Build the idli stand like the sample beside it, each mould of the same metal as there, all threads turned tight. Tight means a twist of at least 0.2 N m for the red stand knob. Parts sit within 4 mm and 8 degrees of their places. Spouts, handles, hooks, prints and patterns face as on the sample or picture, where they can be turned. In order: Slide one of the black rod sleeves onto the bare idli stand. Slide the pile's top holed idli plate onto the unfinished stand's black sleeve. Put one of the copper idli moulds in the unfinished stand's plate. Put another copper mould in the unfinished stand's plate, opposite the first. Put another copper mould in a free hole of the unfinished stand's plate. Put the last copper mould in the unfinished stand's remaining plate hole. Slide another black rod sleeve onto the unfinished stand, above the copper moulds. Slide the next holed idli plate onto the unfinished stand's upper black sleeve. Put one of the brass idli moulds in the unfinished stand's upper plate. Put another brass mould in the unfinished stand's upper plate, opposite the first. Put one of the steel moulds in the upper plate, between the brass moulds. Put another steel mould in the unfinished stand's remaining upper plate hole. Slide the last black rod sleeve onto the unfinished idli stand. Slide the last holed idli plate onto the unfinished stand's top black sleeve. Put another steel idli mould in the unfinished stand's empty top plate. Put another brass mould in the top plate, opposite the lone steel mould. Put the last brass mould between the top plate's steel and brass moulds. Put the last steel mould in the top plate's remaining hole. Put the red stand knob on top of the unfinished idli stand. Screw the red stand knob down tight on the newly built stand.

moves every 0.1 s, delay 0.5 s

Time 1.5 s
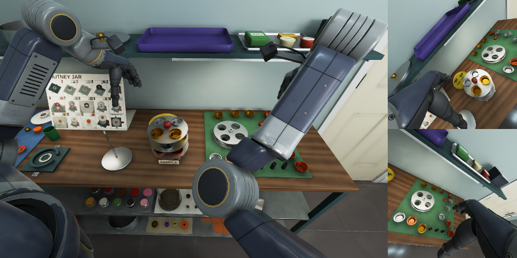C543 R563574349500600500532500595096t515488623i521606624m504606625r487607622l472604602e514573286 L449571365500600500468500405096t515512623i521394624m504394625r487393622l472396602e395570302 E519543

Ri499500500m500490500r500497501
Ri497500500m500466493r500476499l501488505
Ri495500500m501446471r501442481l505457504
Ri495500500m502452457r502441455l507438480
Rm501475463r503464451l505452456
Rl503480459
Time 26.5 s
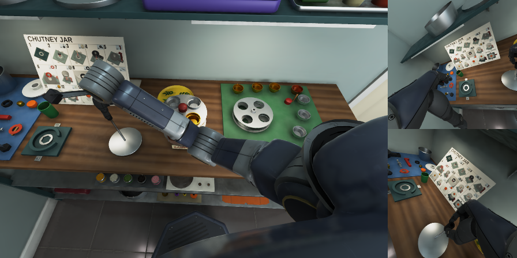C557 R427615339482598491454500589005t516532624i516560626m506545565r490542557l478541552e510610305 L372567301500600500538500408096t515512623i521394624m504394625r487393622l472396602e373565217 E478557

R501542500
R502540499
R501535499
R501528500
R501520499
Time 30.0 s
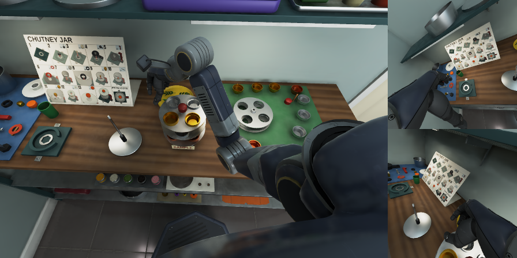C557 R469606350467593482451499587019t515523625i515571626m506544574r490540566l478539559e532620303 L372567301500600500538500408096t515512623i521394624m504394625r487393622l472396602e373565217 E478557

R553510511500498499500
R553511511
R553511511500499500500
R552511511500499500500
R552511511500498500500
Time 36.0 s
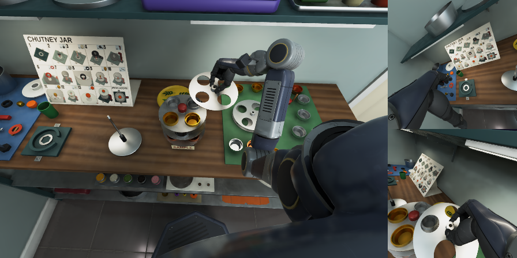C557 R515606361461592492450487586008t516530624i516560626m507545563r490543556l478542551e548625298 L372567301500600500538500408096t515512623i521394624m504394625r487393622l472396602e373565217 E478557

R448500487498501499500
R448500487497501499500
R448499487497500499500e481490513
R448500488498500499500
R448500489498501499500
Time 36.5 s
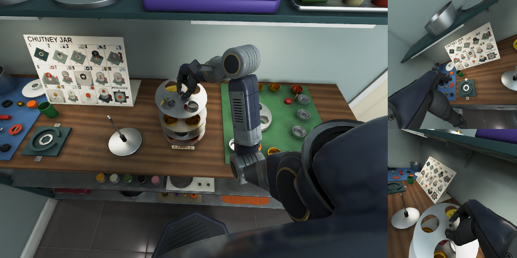C557 R487605352462592490451489586007t516530624i516560626m507545563r490543556l478542551e540625297 L372567301500600500538500408096t515512623i521394624m504394625r487393622l472396602e373565217 E478557

R448500488498501499500
R452501489498501499500
R457502491498501499500
R466504493
R475506495499501500500
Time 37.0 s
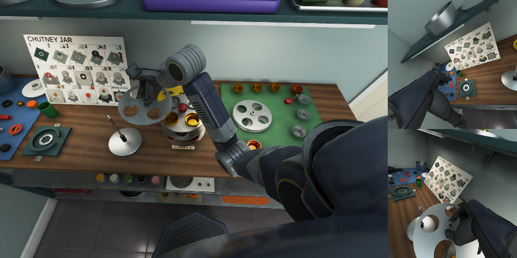C557 R458606345465593486451494587007t516530624i516560626m507545563r490543556l478542551e530621302 L372567301500600500538500408096t515512623i521394624m504394625r487393622l472396602e373565217 E478557

R485509497
R493510498
R499509499
R501505499
hold
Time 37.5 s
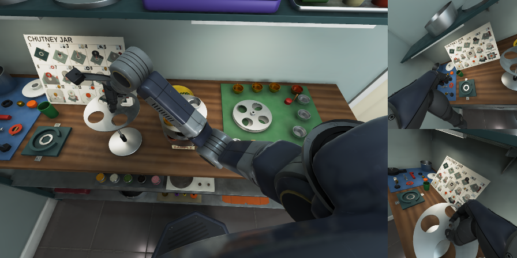C557 R432607340467593483453499588007t516530624i516560626m507545563r490543556l478542551e516614305 L372567301500600500538500408096t515512623i521394624m504394625r487393622l472396602e373565217 E478557

hold
hold
hold
hold
R503499500
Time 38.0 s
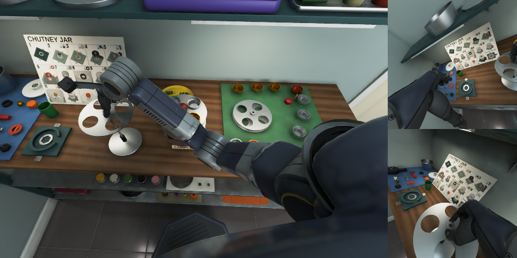C557 R427612339467593483453500588007t516530624i516560626m507545563r490543556l478542551e515614304 L372567301500600500538500408096t515512623i521394624m504394625r487393622l472396602e373565217 E478557

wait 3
R501500499500498500500
R501500500500495500500
R501500501500494500500
R501500500500495501500
R501503500500497501500
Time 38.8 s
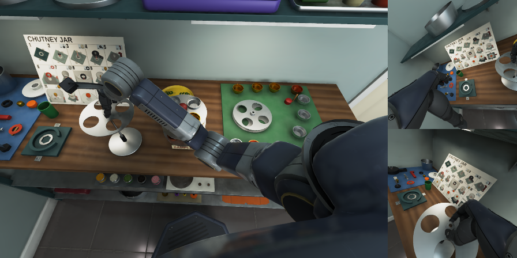C557 R428612339467593483453500588007t516530624i516560626m507545563r490543556l478542551e515614303 L372567301500600500538500408096t515512623i521394624m504394625r487393622l472396602e373565217 E478557

R501505499500498500500
R501506499
R501505499
hold
hold
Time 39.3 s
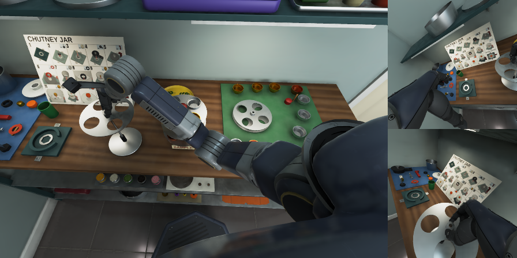C557 R427613339468593480447500585007t516530624i516560626m507545563r490543556l478542551e516614304 L372567301500600500538500408096t515512623i521394624m504394625r487393622l472396602e373565217 E478557

hold
R502508499
R502519499
R501529500
R501534500
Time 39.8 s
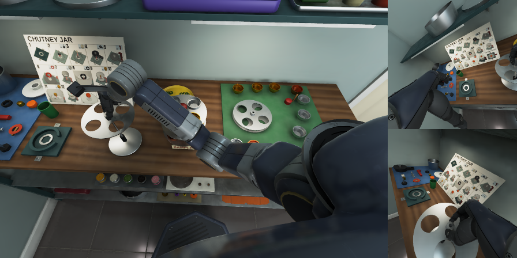C557 R427616339469593480445500584007t516530624i516560626m507545563r490543556l478542551e517615303 L372567301500600500538500408096t515512623i521394624m504394625r487393622l472396602e373565217 E478557

R502537499
R502537499
R501533499
R501528499
R501521499
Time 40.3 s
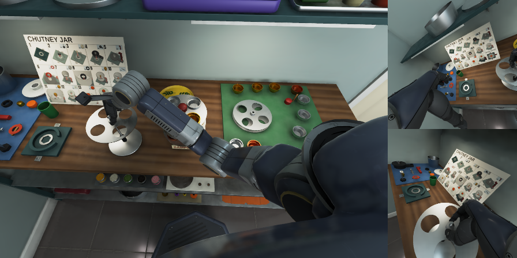C557 R427626339469593480445500584007t516530624i516560626m507545563r490543556l478542551e519618300 L372567301500600500538500408096t515512623i521394624m504394625r487393622l472396602e373565217 E478557

R502515499
R502509499
R501505500t501513496i502487495
R501502500t500504499i500495499
Rt500499500i500501500
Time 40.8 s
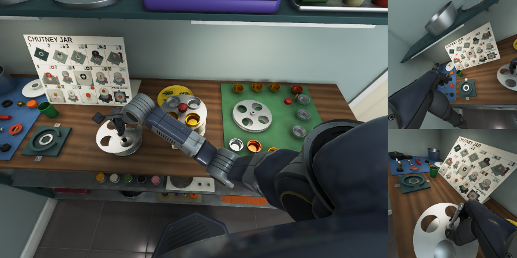C557 R427644339469593479445500584007t516530624i516560626m507545563r490543556l478542551e524623294 L372567301500600500538500408096t515512623i521394624m504394625r487393622l472396602e373565217 E478557

R502500499t500498500i500502500
Rt500497500i500503500
Rt500496500i500504500
Rt500493500i500510499m500498503r500498504l500498504
Rt500497500i500507499m500499504r500499503l500499503
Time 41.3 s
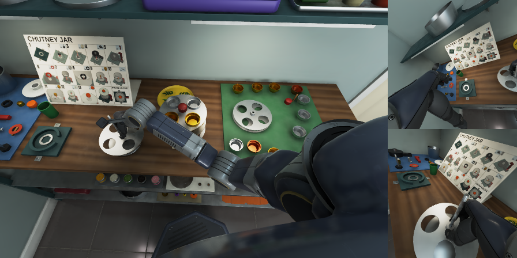C557 R427648339469593480445500584009t515529624i515561626m507545563r490543556l478542551e525624293 L372567301500600500538500408096t515512623i521394624m504394625r487393622l472396602e373565217 E478557

R502494500t500494500i500507500m500498507r500497504l501498504
R504484500t499495500i499502500m500499507r500499505l501499504
R510474500501498500500t500498500m500500506l501499504e502497508
R518469499502496499500t500502500i500499500r500500504l500500504
R527466499503494499500l500500502
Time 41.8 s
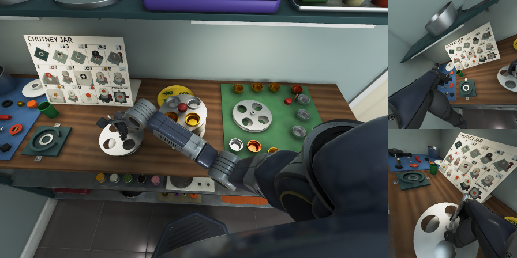C557 R427648339469593480445500584018t515523624i515569625m507544565r490542558l478540553e525625293 L372567301500600500538500408096t515512623i521394624m504394625r487393622l472396602e373565217 E478557

R535463499504493499500t500499500i500501500m500500501r500500502
R541464499504492499500t500490500i500510500
R544465498504492499500t500486500i500514500
R546467497505492500500
R547470495505492500500
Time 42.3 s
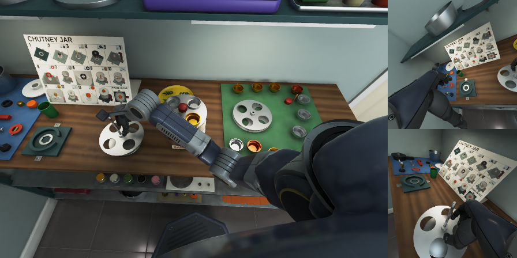C557 R433637339470593481442498582022t515521624i515572625m507543573r490540564l479539559e526624295 L372567301500600500538500408096t515512623i521394624m504394625r487393622l472396602e373565217 E478557

R550474495505492501500
R552478495506493501500
R554483496506494501500
R555489497505494502500
R556495499505495502500
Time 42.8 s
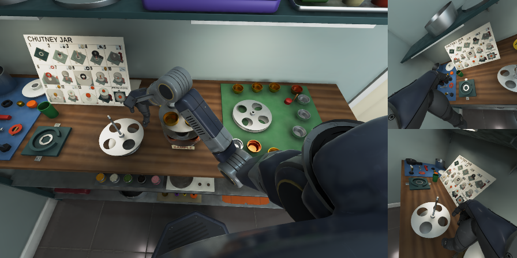C557 R455618339473595485431492572041t515508624i515585625m507543574r490540566l479539559e533625295 L372567301500600500538500408096t515512623i521394624m504394625r487393622l472396602e373565217 E478557

R556499500506496502500
R556504500505498502500
R556509500505499501500
R555513500504501500500
R554517500504502500500
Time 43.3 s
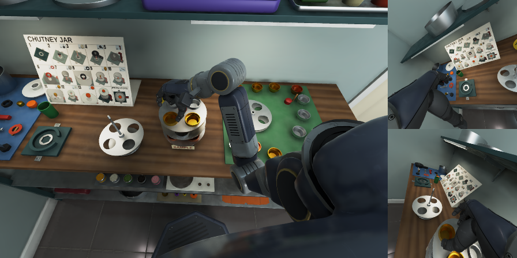C557 R483609337471596493424482562042t515507624i515586625m507543574r490540566l479539559e542628291 L372567301500600500538500408096t515512623i521394624m504394625r487393622l472396602e373565217 E478557

R552521499504504499500
R550524497503505498500
R548527496502506497500
R545531494501508495500
R542533492499510492500
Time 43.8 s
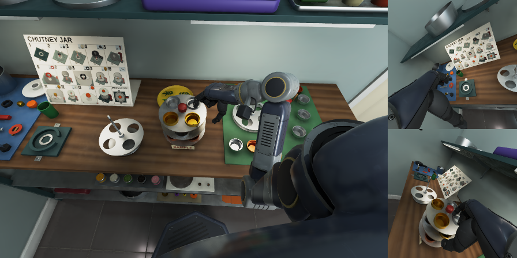C557 R512613338469595502423474559042t515507624i515586625m507543574r490540566l479539559e547632279 L372567301500600500538500408096t515512623i521394624m504394625r487393622l472396602e373565217 E478557

R541533491497510490500
R539530490495509489500
R536527490494508488500
R530523491494506489500
R523520492495504491500
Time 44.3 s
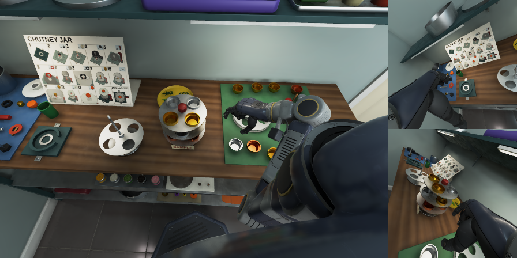C557 R538628336475596509430475567042t515507624i515586625m507543574r490540566l479539559e545633266 L372567301500600500538500408096t515512623i521394624m504394625r487393622l472396602e372565218 E478557

R515517495497503494500
R508515497498502497500
R504511498
R502507500
R501504500
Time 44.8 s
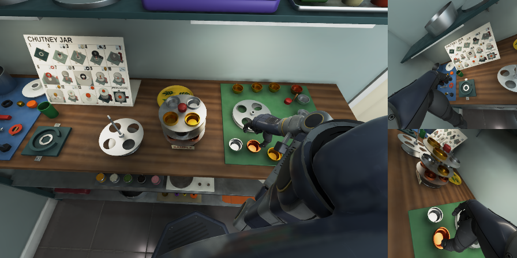C557 R558643331496600502437495578042t515507624i515586625m507543574r490540566l479539559e541633260 L372567301500600500538500408096t515512623i521394624m504394625r487393622l472396602e372565218 E478557

hold
hold
hold
hold
hold
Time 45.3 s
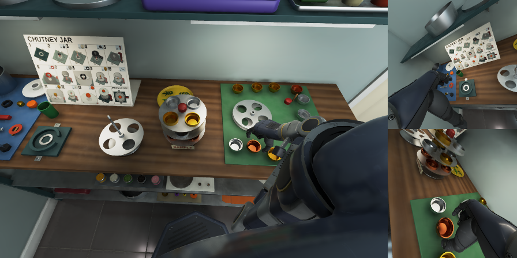C557 R561650330500600500439500579042t515507624i515586625m507543574r490540566l479539559e540633258 L372567301500600500538500408096t515512623i521394624m504394625r487393622l472396602e373565218 E478557

R500500499
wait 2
R501501500
R501507500
R500513499t500505500i500496500
R500513499t500506500i500495500
R501510500i500495500
Rt500504500i500495500
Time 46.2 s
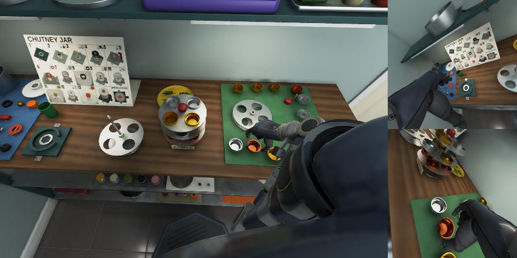C557 R561650330500600500439500579042t515507624i515586625m507543574r490540566l479539559e540633257 L372567301500600500538500408096t515512623i521394624m504394625r487393622l472396602e373565218 E478557

Rt500503500i500495500
R501500499t500503500i500499500
Ri500497500
Rt501507499i501492499m500500498r500500498l500500498
Rt501511499i501488499m500500497r500500497l501500497
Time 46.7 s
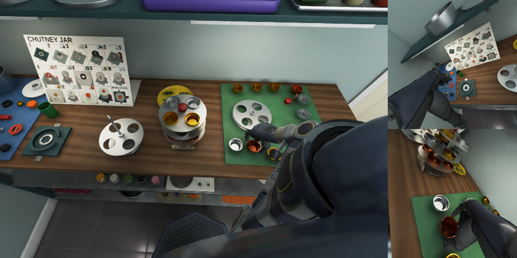C557 R561655330500600500439500579035t515512624i515581625m507543574r490540566l479539559e539633255 L372567301500600500538500408096t515512623i521394624m504394625r487393622l472396602e373565218 E478557

R500499500m500500497
R500491501t500512499i501487499m500500497r500500497l501501497
R498482505500499500500m500500497r500500497
R494479515500497500500i501488498m500500497l500500498
R489479525500495499500m500500497r500500497l500500498
R482482535499493499500
R476486541499491500500t501513498m500500497r499501497l500501498
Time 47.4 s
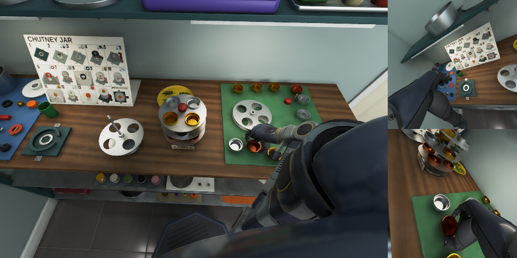C557 R560655330500600500439500579032t515514624i515578625m507543571r490540563l479539557e539633255 L372567301500600500538500408096t515512623i521394624m504394625r487393622l472396602e373565218 E478557

R470490542499491500500
R466493540500491499500
R463496537500491498500m500501498r500501499l500501499e508492531
R460498534499491498500
R459500532499491499500
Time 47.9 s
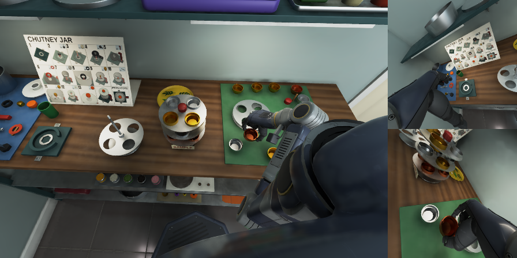C557 R555645341501600499433501574032t515514624i515577625m507543566r491540559l479540553e545633267 L372567301500600500538500408096t515512623i521394624m504394625r487393622l472396602e372565218 E478557

R457500531500492499500t500512499m500501500r500501499
R456500529500492499500
R455500527499492498500
R453499525499492498500
R451499522500492499500
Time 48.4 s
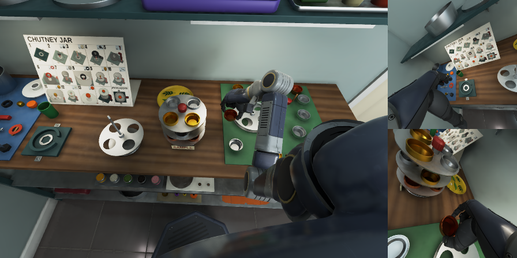C557 R536643362504600497421505562032t515514624i515578625m507544563r490542557l478541551e550630286 L372567301500600500538500408096t515512623i521394624m504394625r487393622l472396602e373565217 E478557

R450498517501492500500
R449497513501492500500
R449496508501492501500
R448495502501492501500
R448494496501493502500
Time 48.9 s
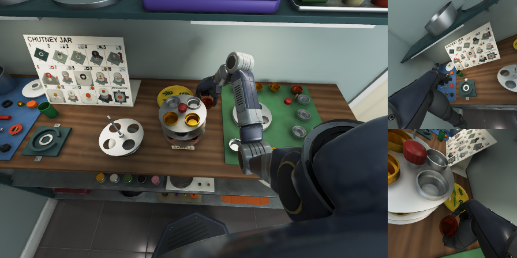C557 R511643378508600495413510548032t515514624i515578625m507545563r490542556l478542551e546622303 L372567301500600500538500408096t515512623i521394624m504394625r487393622l472396602e373565217 E478557

R449493491501493503500
R451492486501493504500
R452491482501494504500
R453492478501494504500
R454492476501494504500
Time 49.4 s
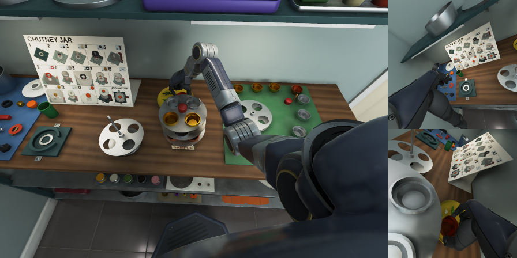C557 R483641384510599496407510534032t515514624i515578625m507545563r490542556l478542551e535612314 L372567301500600500538500408096t515512623i521394624m504394625r487393622l472396602e373565217 E478557

R456493473501494504500
R457494471501494503500
R459496468501494502500
R460498467501494502500
R464500468500495501500
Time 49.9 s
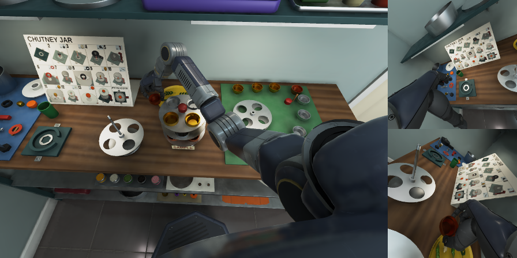C557 R455637376504600499403505522032t515514624i515578625m507545563r490542556l478542551e524608316 L372567301500600500538500408096t515512623i521394624m504394625r487393622l472396602e373565217 E478557

R469501471500496500500
R476504476500496500500
R482507482500497501500
R490509489
R496510494500499500500
